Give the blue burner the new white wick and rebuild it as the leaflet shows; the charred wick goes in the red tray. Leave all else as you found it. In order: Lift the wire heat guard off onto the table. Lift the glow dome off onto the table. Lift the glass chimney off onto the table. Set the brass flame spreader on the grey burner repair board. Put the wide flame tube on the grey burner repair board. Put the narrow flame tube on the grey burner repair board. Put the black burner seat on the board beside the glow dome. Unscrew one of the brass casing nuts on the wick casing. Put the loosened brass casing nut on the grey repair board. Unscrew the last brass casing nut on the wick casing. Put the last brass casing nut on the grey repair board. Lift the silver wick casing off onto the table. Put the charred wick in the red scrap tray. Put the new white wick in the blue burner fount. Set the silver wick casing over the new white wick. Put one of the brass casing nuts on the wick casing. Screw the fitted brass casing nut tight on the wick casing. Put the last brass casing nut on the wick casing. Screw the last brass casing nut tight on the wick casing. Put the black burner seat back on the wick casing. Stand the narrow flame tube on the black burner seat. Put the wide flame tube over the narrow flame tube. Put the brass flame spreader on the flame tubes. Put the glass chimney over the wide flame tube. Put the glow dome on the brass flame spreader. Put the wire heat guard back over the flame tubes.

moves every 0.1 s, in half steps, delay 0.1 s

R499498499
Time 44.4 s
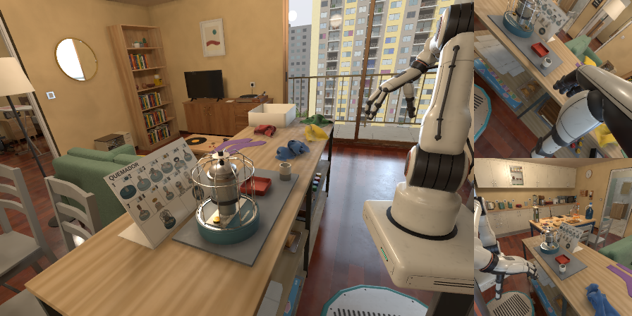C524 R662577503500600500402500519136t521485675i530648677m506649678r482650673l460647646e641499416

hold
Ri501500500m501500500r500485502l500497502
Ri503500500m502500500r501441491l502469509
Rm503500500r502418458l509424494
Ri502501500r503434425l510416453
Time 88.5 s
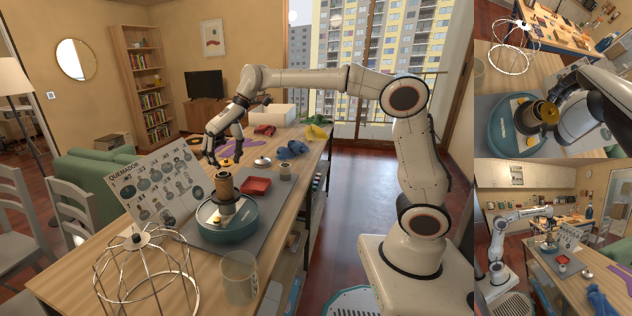C524 R487586440499600501408500462047t522531676i533599678m509600677r486559585l470558577e605535405

R569538552497472497500t501511498i500494499m500495499r500501497l500500498
R568558550498474496500t501512498i499493499m500494499l501500498
R566570549500474497500t501513498i499492499r500501497l500501498
R568576548500474497500
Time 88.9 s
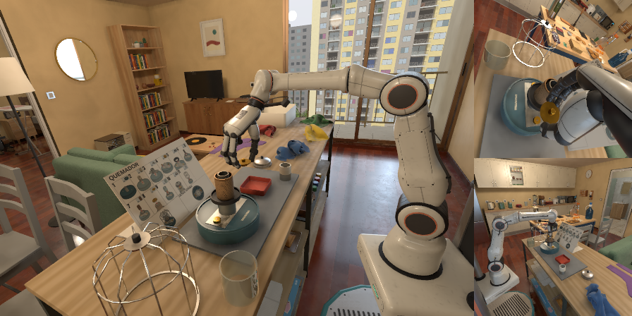C524 R502596451498600501417499444046t521532676i534599678m509600678r486560582l469558574e607535409

R566578546498476496500
R565580548498476496500
R563580546500474497500
R563580546500474497500
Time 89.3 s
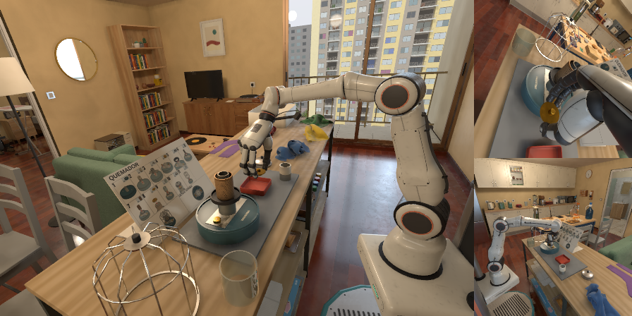C524 R514611460499600500428499431046t521532677i534599678m509599678r486560580l469559573e606536413

R566580546500474497500
R565582545500476497500m500494498r499501499l501500499
R560582544500476497500
R549580536500480497500
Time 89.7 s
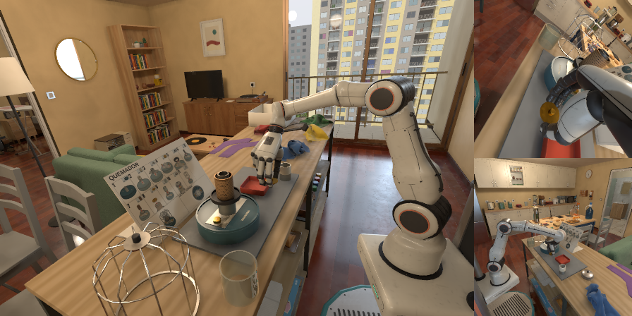C524 R529630471498600500443499418046t521531677i534599678m509599678r485561580l469559573e604540423

R540576528500486497500
R523558513500492497500
R509538502
R501518499
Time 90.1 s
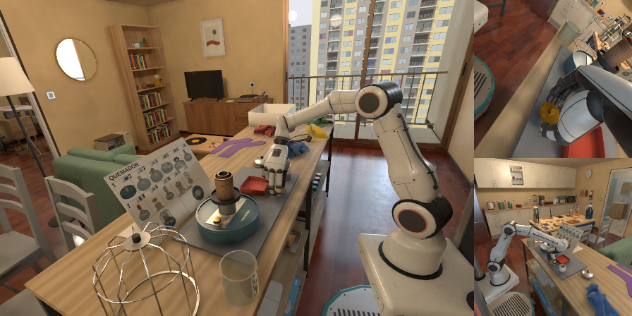C524 R536645476499600499451499413046t521531677i534599678m509599678r485561580l469559573e601544429

hold
hold
R503502497t500507499i499496499m500497499
R504500498t500501500i500500501m500499500l500500501
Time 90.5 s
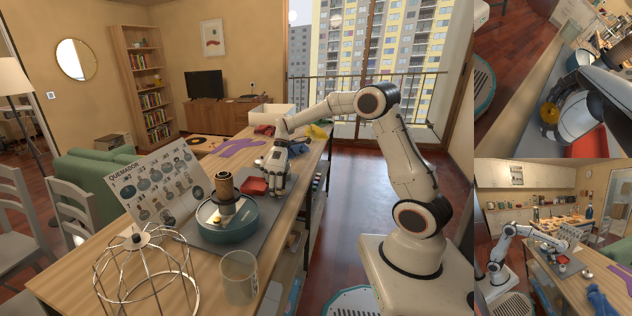C524 R536645476500600500451500413046t521531676i534599678m509599678r485561580l469559573e601543429

R504498498500500500500t500499500i500501500m500501500l500500501
Rt501498500i500502500m500502500l501500500
Rt500498500i500502500m500502500l501500499
R500494497t500498500i500503500m500503500
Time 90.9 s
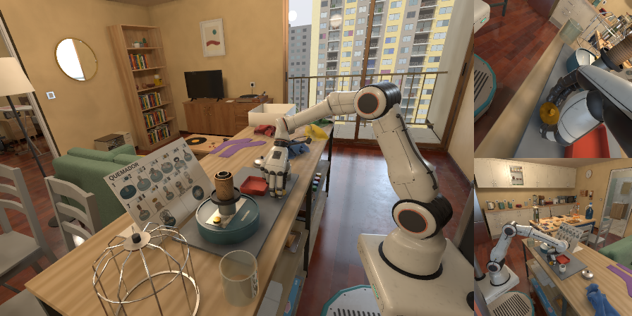C524 R536645476500600500451500413051t521529677i534600678m509601678r485561580l469559573e601543429

R500478497t500492500i500511500m500508500r501497504l501498503
R501460499t500488500i500515500m500513500r501496505l500499505
R499442499t500487500i500514500m500514500r500498510l501497505
R494432495500502500500t500493500r500499507l501498506
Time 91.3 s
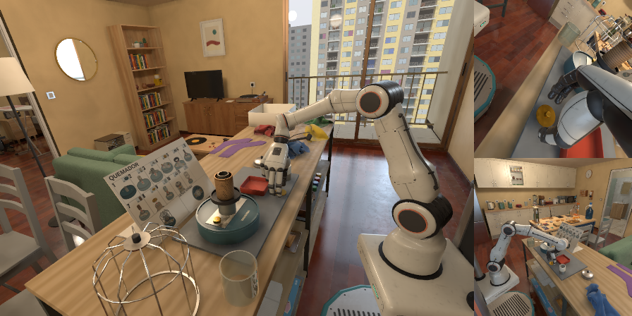C524 R536640476500600500451500413073t521519677i534614679m509613678r486557585l469558577e602542427

R475426480500510500500r500500506l500500504
R456422465500518500500l500501504
R444422455501522499500r500500503l501500502
R438424452500526500500l501499503
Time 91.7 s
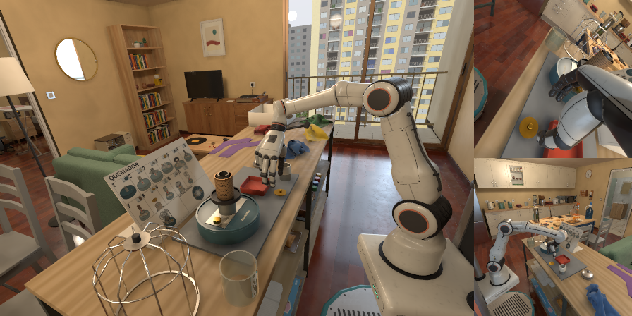C524 R527621470500600500442500419083t521514677i534619678m509619678r486557593l469556583e605539420

R434422448499528501500
R434424448499526501500
R434426448500526503500
R434426448500528503500
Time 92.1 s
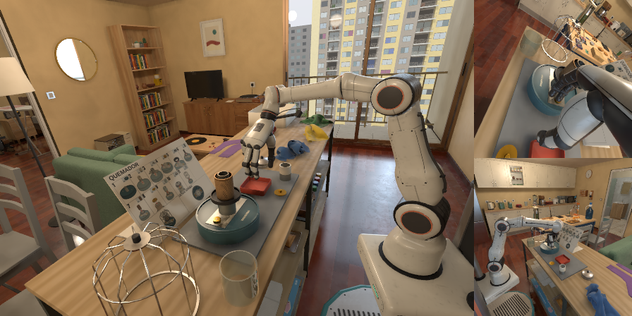C524 R514607460501600500428501430083t521514677i534619678m509619678r486557594l470556585e605537414

R432426447502528504500
R429432447502528504500
R426442444500530503500
R422454440500532503500
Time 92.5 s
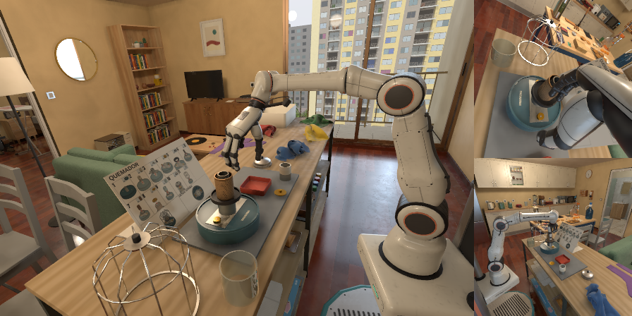C524 R497591447502600499413501450083t521514677i534619678m509619678r486557594l470556585e605536408

R420478439502532504500
R423500442502530504500
R443514456502522504500
R466514472500514506500
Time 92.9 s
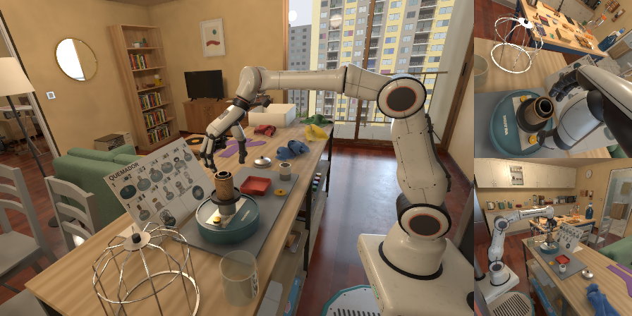C524 R481589435502600500405502469083t521514677i534619678m509619678r486557594l470556585e601536405

R485510487500508506500
hold
R501500501
hold
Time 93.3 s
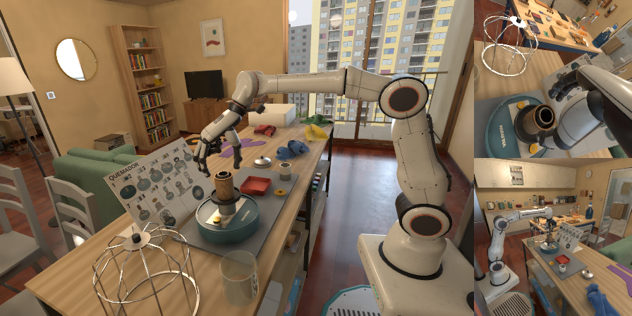C524 R479590434500600500404500473083t521514677i534619678m509619678r486557594l470556585e602536404

R501500501t500503500i500498500m500497500
R501510501t500505500i500496500m500495500
R504522501m500495500
R504534501t500504500i500496500m500495500
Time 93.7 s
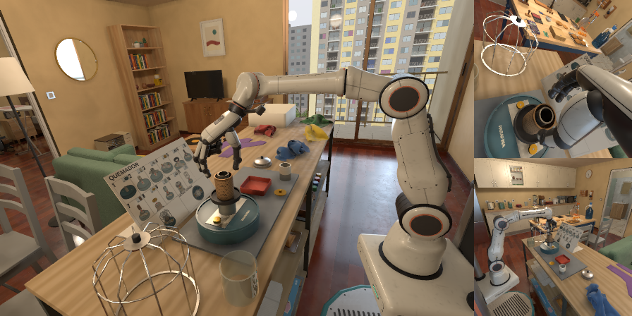C524 R479592434500600500404500473077t521518677i534616678m509615678r486557594l470556585e602536404

R501538501t500504500i500495500m500495500
R501536501t500504500i500495500m500495500
R503526500t500504500i500494500m500495500
R503512500t500504500i500494500m500495500
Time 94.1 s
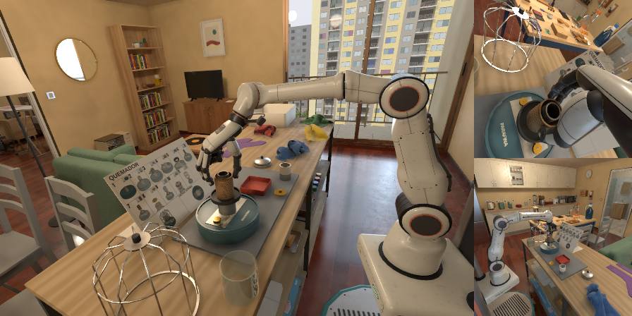C524 R479601434500600500404500473065t521522677i534609678m509608678r486557594l470556585e602536404

Rt500499500i500494500m500495500
Ri500494500m500495500
Rt500501500i500498500m500499500
Rt501509499i500498499m500499499r500500499l501500499
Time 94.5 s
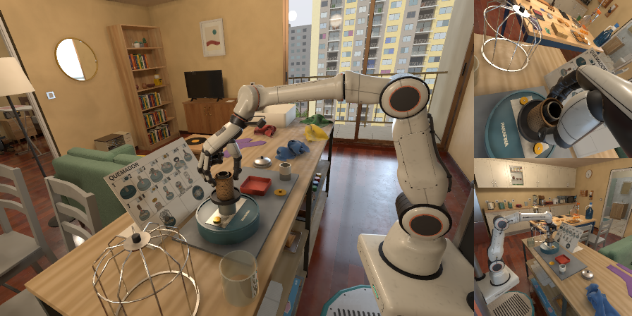C524 R479601434500600500404500473061t521521677i534603679m509603678r486557594l470556585e602536404

Rt501516498i499496499m500497499r500500496l501500496
Rt501517497i499493498m500494498
Rt501515498m500493498r500500496l501501496
Rt501516498i499491499m500491498r500500496l501501496
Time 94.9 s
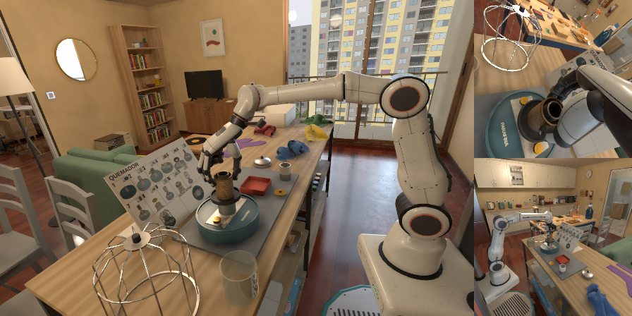C524 R479601434500600500404500473058t521525676i534604678m509604678r486557590l470556580e603536404

Rr500500496
R503494500r500501496l500501497
R503478500r500501496l500501497
R503456500
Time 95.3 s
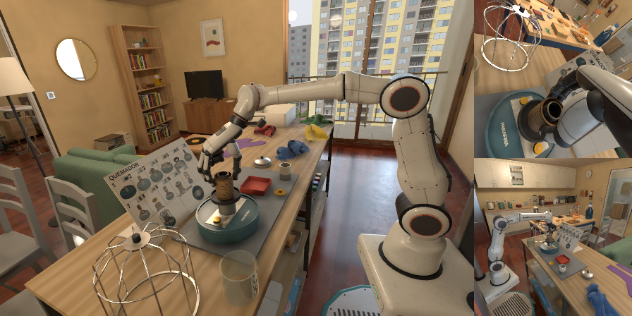C524 R479600434500600500404500473058t521525677i534604678m509604678r486557584l470558576e603536404

R501426499r499501496l500501497
R501402501
R500396508
R501408520r500502499l500501499
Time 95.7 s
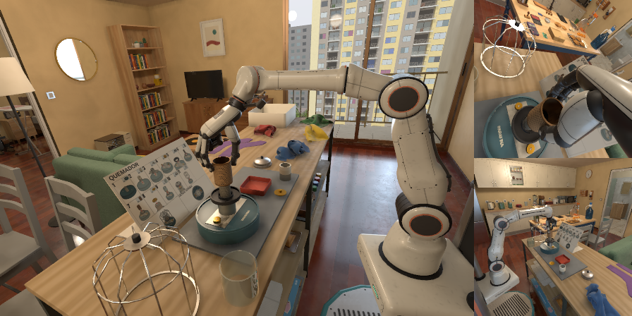C524 R479584434499600500404499473058t521525677i534603678m509604678r486558581l469559573e602536404

R500440548
R498472574
R495506580r499502499
R496528570
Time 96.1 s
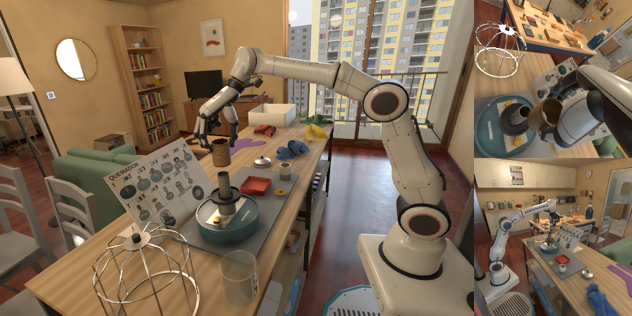C524 R478573446499600500404499473058t521525677i534603678m509604678r486560580l469560572e595539410

R499556561
R501580558
R500594554
R500596554
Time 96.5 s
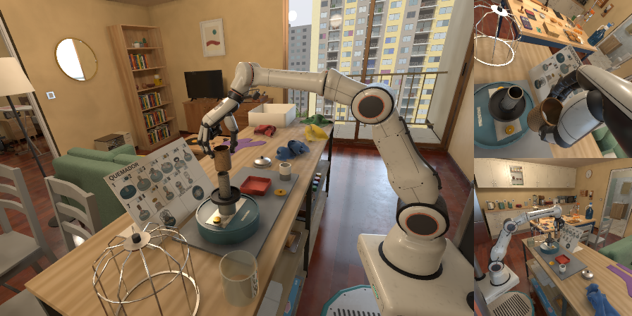C524 R477590461500600499404500472058t521525677i534603678m509604678r485561579l469560572e591543417

R500598554
R500598554
R500598554
R500596551
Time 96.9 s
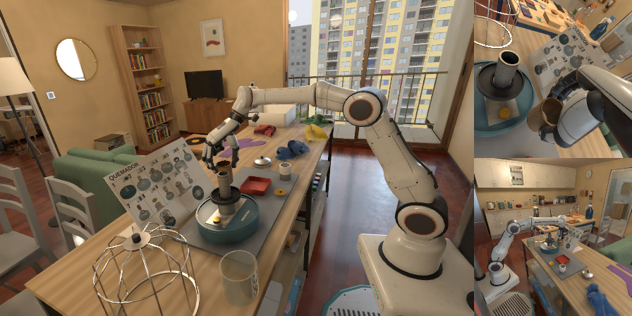C524 R477611473500600499404500473058t521525677i534603678m509604678r485561579l469560572e588546423

R501594541
R500584530
R502564515
R502540504
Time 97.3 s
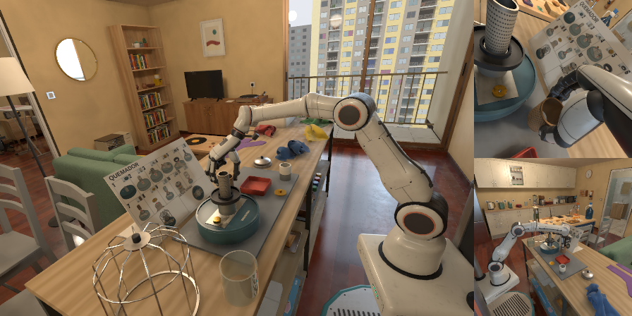C524 R477630480500600499404500473058t521525677i534603678m509604678r485561579l469560572e585551428

R503516497
R503504497
hold
hold
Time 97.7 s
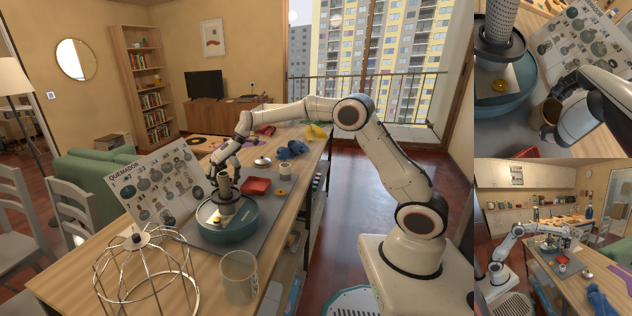C524 R477632480499600500404499473058t521525677i534603678m509604678r485561579l469560572e585550428

R503500497t500508499i500496499m500496499
R504498498t500501500i500500501m500499500
Rt500499500i500501500m500501500
Rt500498500i500501500m500501500
R501498499t500498500i500502500m500502500
R501494499t500497500i500503500m500502500
R501480499t500495500i500508500m500508500r500498505l501497503
R501462499t500498500i500507499m500507500l500498504
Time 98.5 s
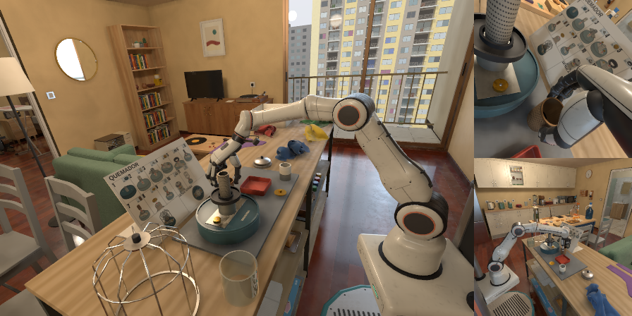C524 R477631480500600500404500473066t521521677i534608679m509608678r485561580l469560572e585550428

R501446499i500504499m500504500r500498509l501497508
R503436494r500498507l501499505
R502434477r500501505
R502434456r500500503l501500502
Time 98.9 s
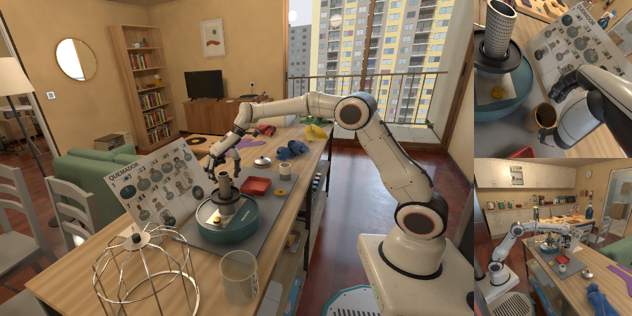C524 R477620479499600500404499473073t521519677i534613678m509613678r486558590l469556580e587548426

R505434435r500500503l500500502
R506432422l500500502
R506436416r500499502l500500502
R506440416l501500502
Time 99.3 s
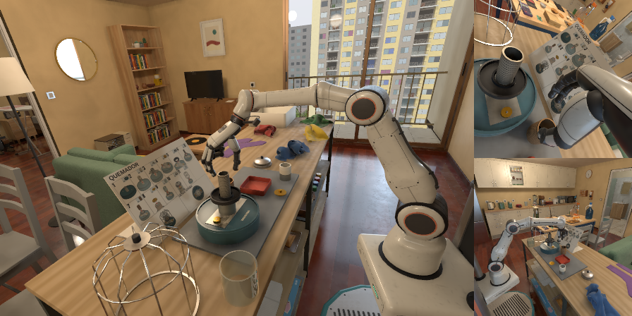C524 R477607467499600500404499473073t521519677i534613678m509613678r486558593l469556582e591543419

R506440413
R506444413
R506450413l500499501
R507460420
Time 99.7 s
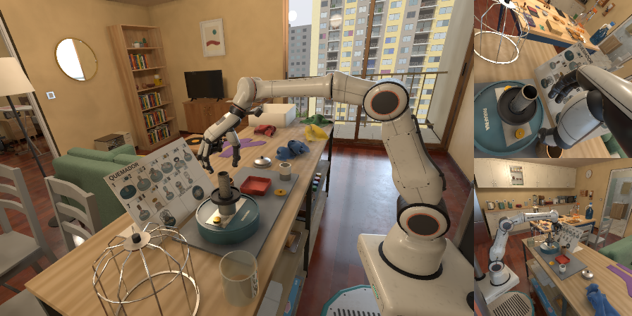C524 R478594446499600500404500473073t521519677i534613678m509613678r486557594l470556584e599537407

R505472440
R504484460
R503492481
R503496494
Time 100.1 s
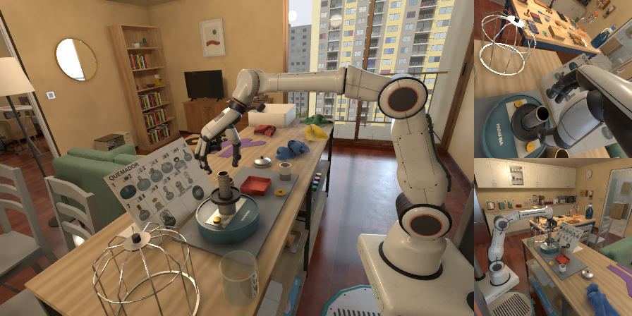C524 R479589434500600500404500473073t521519677i534613678m509613678r486557594l469555585e602536404

hold
hold
R503510500t500505500i500495500m500494500
R503524500
